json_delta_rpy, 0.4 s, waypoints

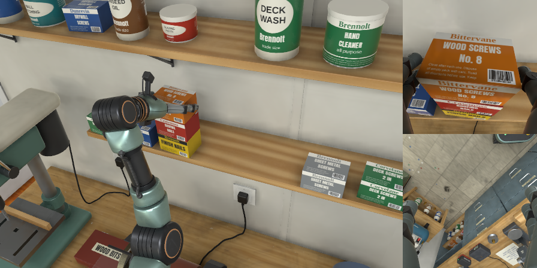R 324 -497 34, 0 0 -100, 0 100 0, 126, tips 0 -75 146, 12 74 147, -12 74 147. L 392 743 163, 63 63 -46, 71 -71 0, 114, tips 0 66 146, 12 -65 147, -12 -66 146. Camera 239 -33 685, 22 75 -63, 94 -34 -8

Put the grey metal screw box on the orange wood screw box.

{"right": {"position": {"x": -0.3, "y": 0.3, "z": 0.2}, "rotation": {"roll": 0.0, "pitch": -0.1, "yaw": 0.0}}, "left": {"position": {"x": -32.0, "y": -41.2, "z": -1.4}, "rotation": {"roll": 5.6, "pitch": -5.1, "yaw": 0.4}, "thumb": {"thumb_x": 0.0, "thumb_y": 0.5, "thumb_z": 0.1}, "index": {"index_x": 0.0, "index_y": -0.5, "index_z": 0.7}, "middle": {"middle_x": 0.0, "middle_y": 0.1, "middle_z": 0.7}}}
